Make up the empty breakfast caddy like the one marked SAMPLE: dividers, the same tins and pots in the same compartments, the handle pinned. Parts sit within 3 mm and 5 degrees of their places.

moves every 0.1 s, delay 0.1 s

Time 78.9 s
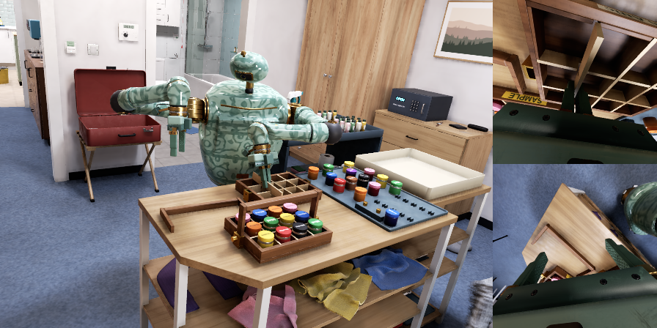C521 R449616560506598481508519598110e387584607 L533647577523591465584500555005e591595609

L499501499499500499500
L500502500
L500504501499500500500
L500504501499500500500
L500502501
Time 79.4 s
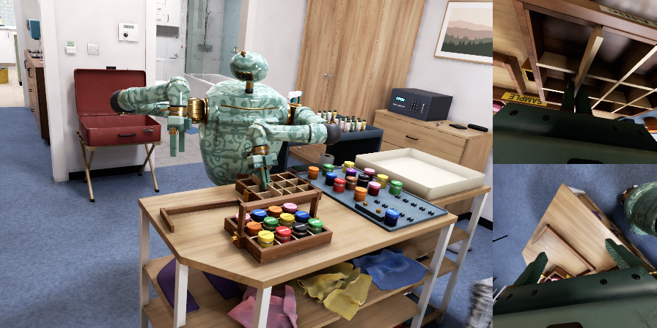C521 R449616560506598481508519598110e387584607 L533649577524590463584499554005e590596609

L500500501
hold
hold
L500505500499500500500
L500510500
L500510501499500500500
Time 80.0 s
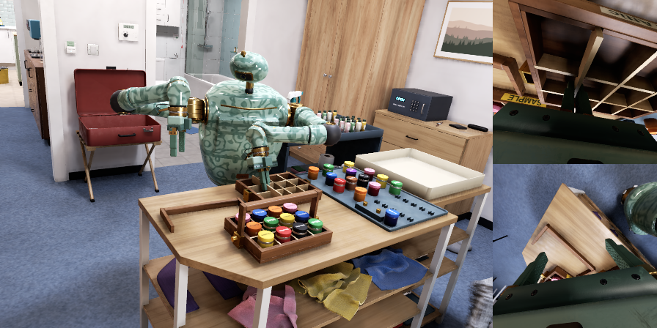C521 R449616560506598481508519598110e387584607 L533650577525589462584500554005e590597609

L500506501499500500513
hold
hold
hold
L500498500
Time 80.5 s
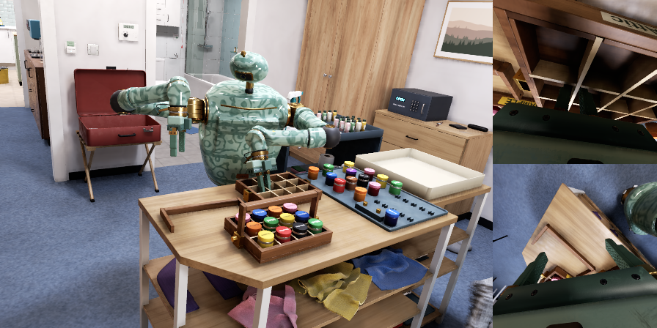C521 R449616560506598481508519598110e387584607 L533653577525589462584500554018e590599609

L500489501501500502500
L500478501503500504500
L502466499504499506500
L507460495505496508500
L518468485505486512500e520489508
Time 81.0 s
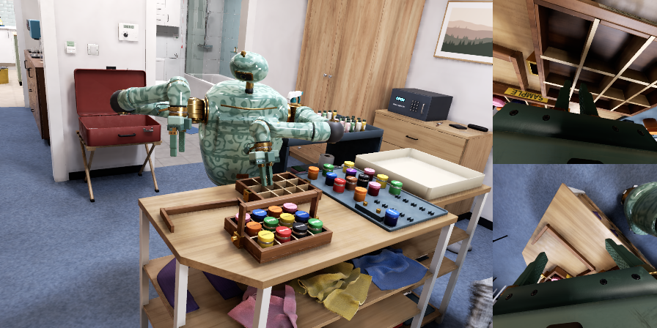C521 R449616560506598481508519598110e387584607 L533642577519592465583504555018e593594610

L530481476504476514500e525500510
L537491470502471514500
L538496470501470513500
L538497471501470513500
L538497472501470512500
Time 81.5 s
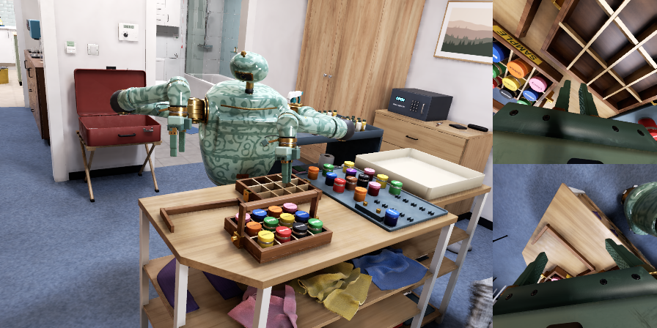C521 R449616560506598481508519598110e387584607 L551634564508597476546518587018e605592616

L539497474500469511500
L540498477500469510540
L542498479499469509540
L543498480499468507534
L543499482498468506500
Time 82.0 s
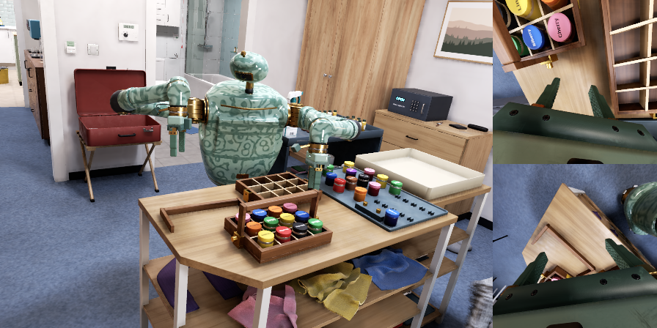C521 R449616560506598481508519598110e387584607 L573633551501598478486522597060e613593621

L543499485498469506500
L545500487498469506500
L547500489497468506500
L547501491496468507500
L547502493495469508500
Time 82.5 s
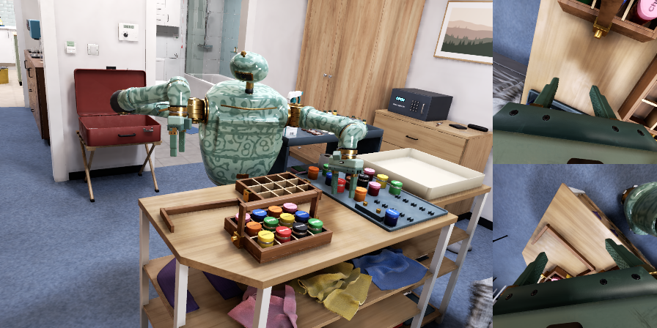C521 R449616560506598481508519598110e387584607 L598633545504597475432520570060e618593625

L548502496494469508500
L549503498493470509500
L550504499492470510500
L550504500491471509500
L547503501492473509500
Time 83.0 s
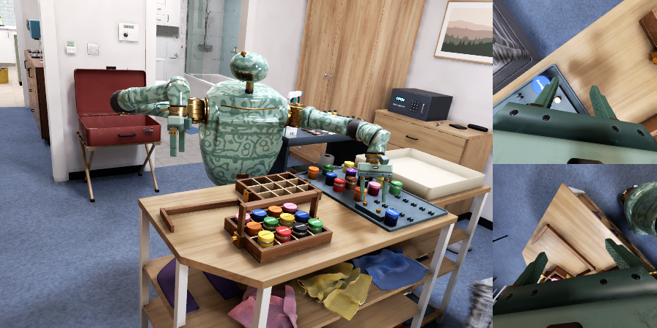C521 R449616560506598481508519598110e387584607 L625635544504594465402511518060e626595633

L542503502493476508500
L531502501494481506500
L520502501496488503500
L510500501498494501500
L503499500
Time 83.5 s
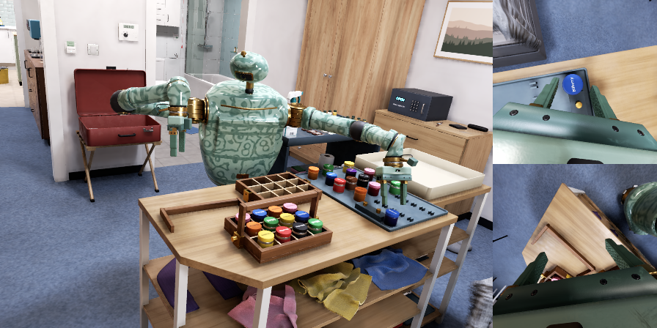C521 R449616560506598481508519598110e387584607 L642637545508590457401500483060e630598639

hold
hold
hold
L499509499500501500500
L499519498
L499522498
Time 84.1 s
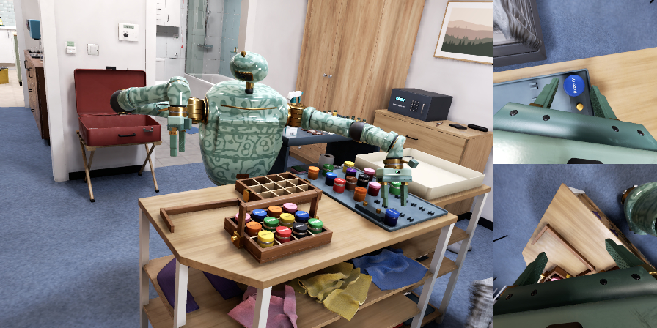C521 R449616560506598481508519598110e387584607 L642640544507590457401500483060e630598639

L500518499
L500512500
L500506501500500500476
L500502501
hold
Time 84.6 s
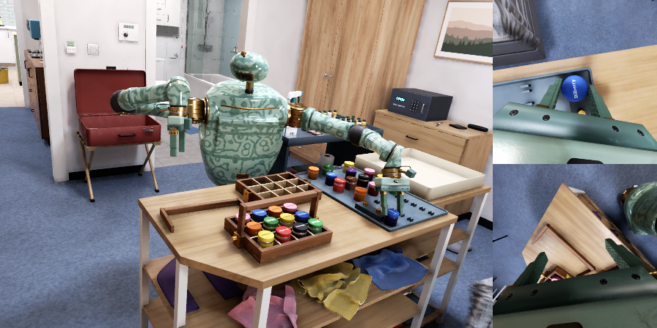C521 R449616560506598481508519598110e387584607 L642647543507590457401500483045e630602639

hold
L500498501
L500490501
L500478501
L498464501500501500500e499481498
L495457504500503500500
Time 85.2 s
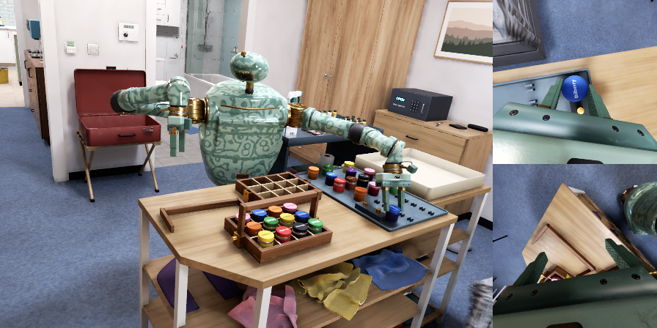C521 R449616560505598481508519598110e387584607 L642641544507590457401500483045e630601639

L483457513500511500500
L469464524500519500500
L458476532500525500500
L453487536501528501500
L450494538501529501500
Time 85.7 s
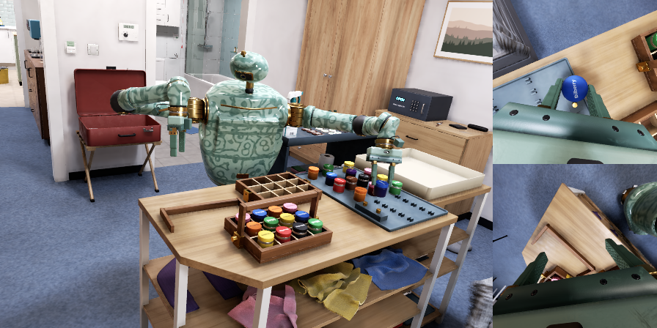C521 R449616560506598481508518598110e387584607 L627623554495590456401501513045e634593646

L450496539501530501500
L450497540500530501500
L450499540500530501500
L450500541501530501500
L451501541501530500500
